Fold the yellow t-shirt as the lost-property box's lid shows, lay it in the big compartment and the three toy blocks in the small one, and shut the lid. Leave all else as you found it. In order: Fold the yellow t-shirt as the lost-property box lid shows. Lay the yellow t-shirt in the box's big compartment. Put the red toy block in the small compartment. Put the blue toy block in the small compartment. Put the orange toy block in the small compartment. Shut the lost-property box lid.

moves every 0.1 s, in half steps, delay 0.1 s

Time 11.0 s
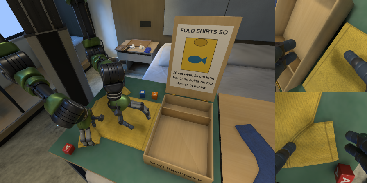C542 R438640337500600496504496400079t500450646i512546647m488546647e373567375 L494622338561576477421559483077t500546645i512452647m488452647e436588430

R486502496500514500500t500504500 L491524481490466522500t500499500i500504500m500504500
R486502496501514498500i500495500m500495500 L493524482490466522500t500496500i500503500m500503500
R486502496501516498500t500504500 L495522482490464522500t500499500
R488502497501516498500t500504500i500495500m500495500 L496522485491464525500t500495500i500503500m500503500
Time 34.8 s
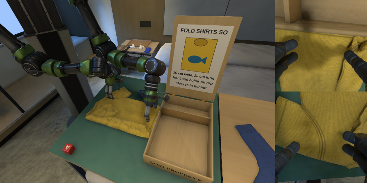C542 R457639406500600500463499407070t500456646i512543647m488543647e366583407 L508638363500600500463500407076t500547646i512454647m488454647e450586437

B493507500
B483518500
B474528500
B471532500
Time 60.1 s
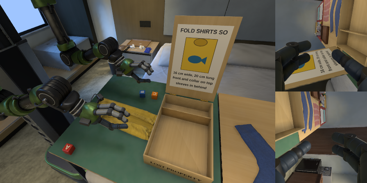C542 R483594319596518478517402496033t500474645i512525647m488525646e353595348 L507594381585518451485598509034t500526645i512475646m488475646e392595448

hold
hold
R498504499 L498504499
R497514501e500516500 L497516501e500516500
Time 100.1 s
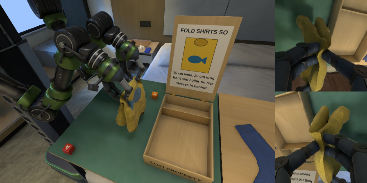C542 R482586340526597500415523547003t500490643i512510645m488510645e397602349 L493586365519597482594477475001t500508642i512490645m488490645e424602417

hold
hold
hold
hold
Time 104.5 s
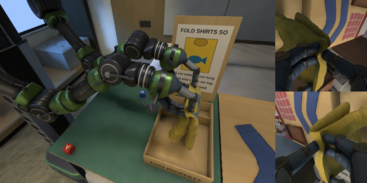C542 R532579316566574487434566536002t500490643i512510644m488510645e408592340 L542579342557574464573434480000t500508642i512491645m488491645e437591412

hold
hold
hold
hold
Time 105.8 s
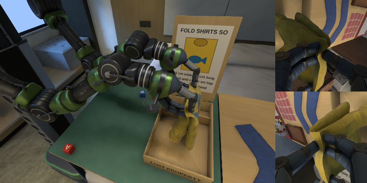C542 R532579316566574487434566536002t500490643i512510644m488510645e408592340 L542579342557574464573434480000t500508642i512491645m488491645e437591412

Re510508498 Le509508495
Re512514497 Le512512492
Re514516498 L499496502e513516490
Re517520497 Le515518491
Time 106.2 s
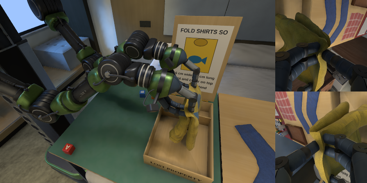C542 R532579316566574487434566536002t500490643i512510644m488510645e409593340 L542579342557574464573434480000t500508642i512491645m488491645e437592411

Re517522497 Le516520489
Re519524496 Le516524488
Re521526496 Le516524488
Re524526495 Le519526487
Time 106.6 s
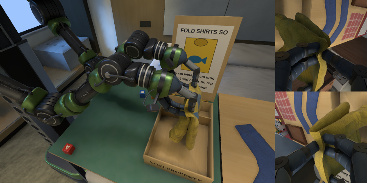C542 R532579316566574487434566536002t500490643i512510644m488510645e411597340 L542579342557574464573434480000t500508642i512491645m488491645e439595410

Re524526495 Le519526487
Re524526495 Le519526487
Re524526495 Le520524485
Re524524495 Le519524487
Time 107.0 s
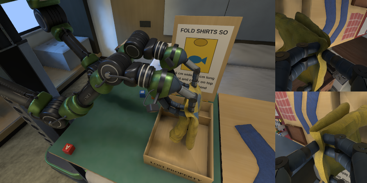C542 R532579316566574487434566536002t500490643i512510644m488510645e415601340 L542579342557574464573434480000t500508642i512491645m488491645e442600408

Re524524495 Le519522487
Re524522495 Le519522487
Re524522495 Le519522487
Re524522495 Le519522487
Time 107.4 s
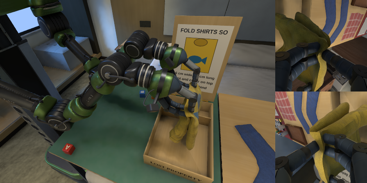C542 R532579316566574487434566536002t500490643i512510644m488510645e418606339 L542579342557574464573434480000t500508642i512491645m488491645e444604406

Re524522495 Le519522487
Re524522495 Le519520487
Re521520496 Le518520488
Re519516496 Le516516489
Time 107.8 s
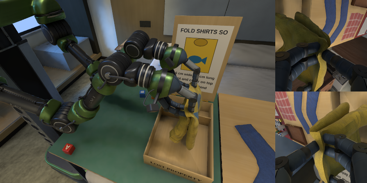C542 R532579316566574487434566536002t500490643i512510644m488510645e422609339 L542579342557574464573434480000t500508642i512491645m488491645e447608404

Re514512498 L497498501e512512492
R497498501e511508496 Le510508493
Re508506497
hold
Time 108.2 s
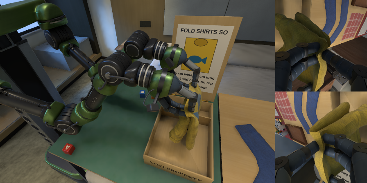C542 R532579316566574487434566536002t500490643i512510644m488510645e424612338 L542579342557574464573434480000t500508642i512491645m488491645e449610402

hold
hold
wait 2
B504500500
B511500500
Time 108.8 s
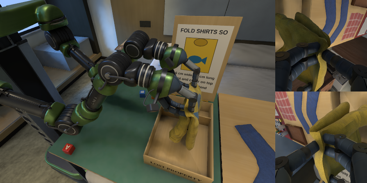C542 R532579316566574487434566536002t500490643i512510644m488510645e425612338 L542579342557574464573434480000t500508642i512491645m488491645e449611402

B516500500
R503504497 L504504500 B513500500
hold
hold
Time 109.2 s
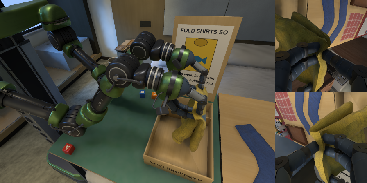C542 R538580313566574487433565536002t500490643i512510644m488510645e429612336 L548580339557574464573435480000t500508642i512491645m488491645e454611400

hold
hold
hold
hold
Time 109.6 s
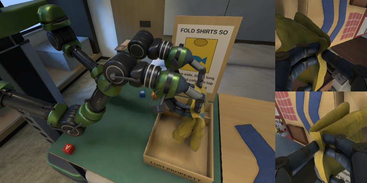C542 R536579314566574487434566536002t500490643i512510644m488510645e429612336 L546579340557574464572434480000t500508642i512491645m488491645e454611400

hold
hold
hold
hold
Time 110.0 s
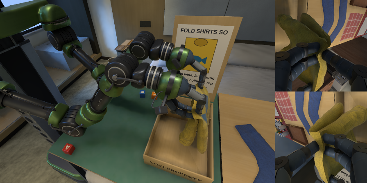C542 R536579314566574487434566536002t500490643i512510644m488510645e429612336 L547579340557574464573434480000t500508642i512491645m488491645e454611400

hold
hold
hold
hold
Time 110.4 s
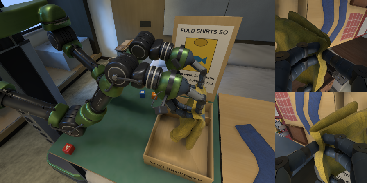C542 R537579314566574487434566536002t500490643i512510644m488510645e429612336 L547579340557574464573434480000t500508642i512491645m488491645e454611400

hold
hold
hold
hold
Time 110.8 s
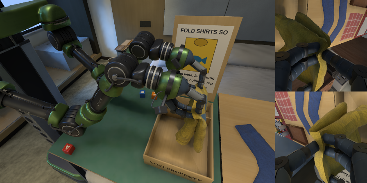C542 R536579314566574487434566536002t500490643i512510644m488510645e429612336 L547579340557574464573434480000t500508642i512491645m488491645e454611400

hold
hold
hold
hold
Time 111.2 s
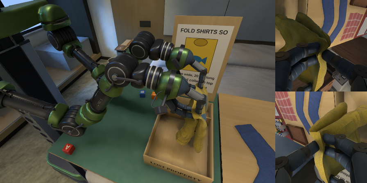C542 R536579314566574487434566536002t500490643i512510644m488510645e429612336 L547579340557574464573434480000t500508642i512491645m488491645e454611400

hold
hold
hold
hold
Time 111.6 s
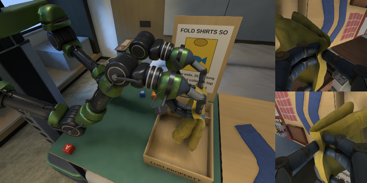C542 R536579314566574487434566536002t500490643i512510644m488510645e429612336 L547579340557574464573434480000t500508642i512491645m488491645e454611400

hold
hold
hold
hold
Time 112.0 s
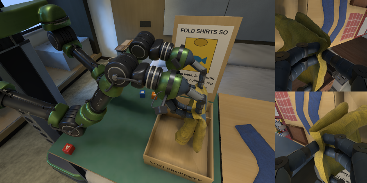C542 R536579314566574487434566536002t500490643i512510644m488510645e429612336 L547579340557574464573434480000t500508642i512491645m488491645e454611400

hold
hold
hold
hold
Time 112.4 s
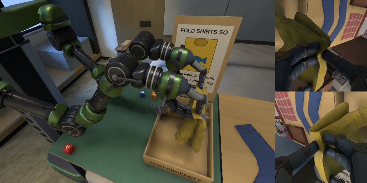C542 R536579314566574487434566536002t500490643i512510644m488510645e429612336 L547579340557574464573434480000t500508642i512491645m488491645e454611400

hold
R505498498499500497500 L505498498499500497500
R513498495 L513498495
R522498490498500495500 L521498492498500495500
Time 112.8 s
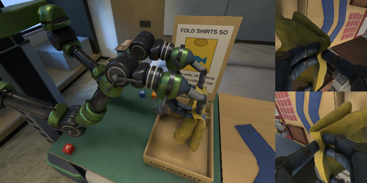C542 R537579314566574487434566536002t500490643i512510644m488510645e429612336 L547579340557573464572434480000t500508642i512491645m488491645e454611400

R527498488498500495500 L526498490
R530498487498500495500 L529498489498500495500
R530498487498500495500 L532498488498500495500
R532498488497500492500 L532498488497500492500
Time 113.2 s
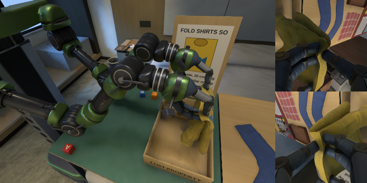C542 R542579312568572486435568535002t500490643i512510644m488510645e430611336 L552579338559572463571432481000t500508642i512491645m488491645e455609400

R532498488497500492500 L532500486497500492500
R534500487497500492500 L534500487497500492500
R535498485497500492500 L535498485497500492500
R537500486497500492500 L537498486497500492500
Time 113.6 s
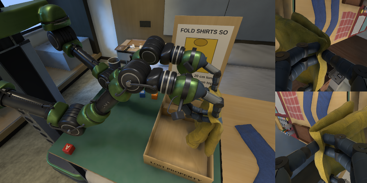C542 R547579310570569485438571534002t500490643i512510644m488510645e431609335 L558579335562569462568429482000t500508642i512491645m488491645e456607400

R537498486497500492500 L537500486495500491500
R537500486497500492500 L539500487
R538500484497500492500 L539500487497500492500
R540502483497500492500 L540500485497500492500
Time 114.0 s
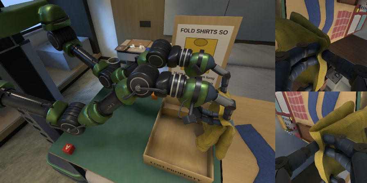C542 R554580307573566484441573533002t500490643i512510644m488510645e432606334 L564580333564566461565426483000t500508642i512491645m488491645e458604400

R543502482497500492500 L542504484497500492500
R543506482497500492500 L543504482497500492500
R544506480497500492500 L545506483496500494500
R543508482497500492500 L543510482496500494500
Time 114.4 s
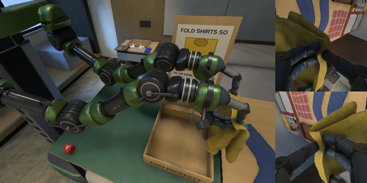C542 R561580304576563483444576532002t500490643i512510644m488510645e434601333 L571580330567563461563424484000t500508643i512491645m488491645e460600399

R540510483496500494500 L540510485496500494500
R534512487496500494500 L534512487497500492500
R527514488498500495500 L528514491
R519514491498500495500 L521514492498500495500
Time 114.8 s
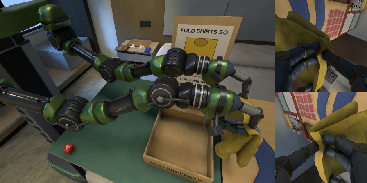C542 R568582301578560482446578531002t500490643i512510644m488510645e436596332 L578582327569560459560421485000t500508643i512491645m488491645e462594399

R513516495498500495500 L513516495
R508520497 L508520497499500497500
R505524498 L504522500499500497500
R503528499 L504528502
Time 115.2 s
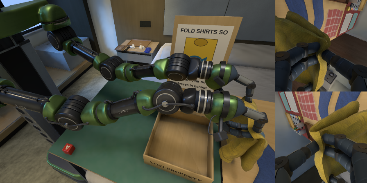C542 R571585300579558481448580530002t500490643i512510644m488510645e436594331 L581585326570559459559420486000t500508643i512491645m488491645e463591399

R501532498 L502530501
R501534498 L502534501
R501536498 L499536502
R500536500 L499536502
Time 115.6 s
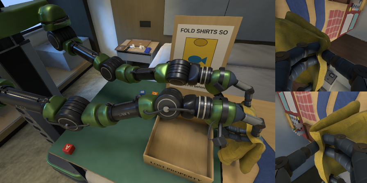C542 R572591300579558481448580530002t500490643i512510644m488510645e436595331 L582591326570558459558420486000t500508643i512491645m488491645e463592399

R498536499 L498538504
R497536501 L498538504
R496536500 L497536503
R496534500 L497534503
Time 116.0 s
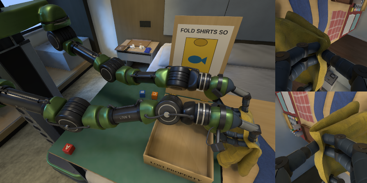C542 R572597300579558481448580530002t500490643i512510644m488510645e435597331 L583597325570558459558420486000t500508643i512491645m488491645e462593399

R496530500 L495530502
R496522500 L494520504
hold
hold
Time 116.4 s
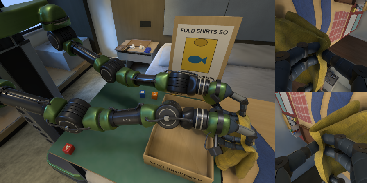C542 R572602300579558481448580530002t500490643i512510644m488510645e435598332 L583602325570558459558420486000t500508643i512491645m488491645e462595399

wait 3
R493496501
R491494500 L493494506
L492494508
hold
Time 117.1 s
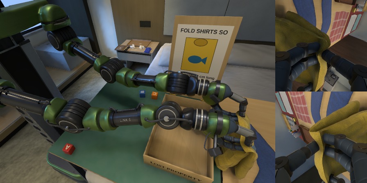C542 R572602300579558481448580530002t500490643i512510644m488510645e435599332 L583602325570558459558420486000t500508643i512491645m488491645e462595400

hold
hold
hold
hold
